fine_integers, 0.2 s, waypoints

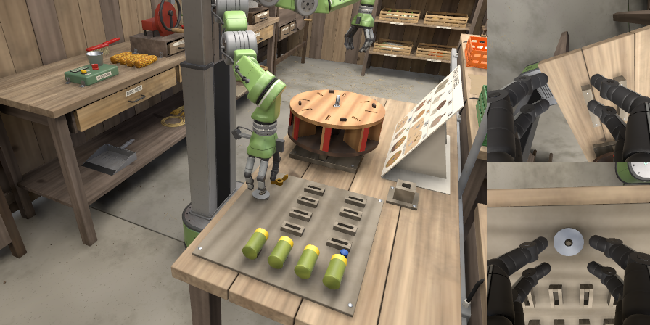R 372 -558 864, 0 0 -100, 0 100 0, 48, tips 18 -32 147, 18 32 146, -18 31 147, -18 -32 147. L 399 442 1007, -4 -13 -99, 94 -34 0, 50, tips 18 33 147, 18 -33 147, -18 -33 146, -18 33 147. Base. Camera 684 -1319 1414, -37 77 -52, 90 44 1
37197,-55810,86380,17,-31386,68,4784,1807,-3189,14670,1842,3195,14646,-1842,3149,14658,-1842,-3181,14659,39926,44240,100708,24995,17602,-1641,4955,1842,3300,14675,1842,-3256,14666,-1842,-3259,14628,-1842,3286,14656,0,0,0

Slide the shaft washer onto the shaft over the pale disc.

37197,-55810,85380,202,-31415,-94,4804,1807,-3179,14670,1842,3113,14642,-1842,3098,14644,-1842,-3106,14654,39919,44155,100666,25034,17502,-1781,5021,1842,3314,14674,1842,-3161,14654,-1842,-3234,14629,-1842,3168,14634,8,-35,-2
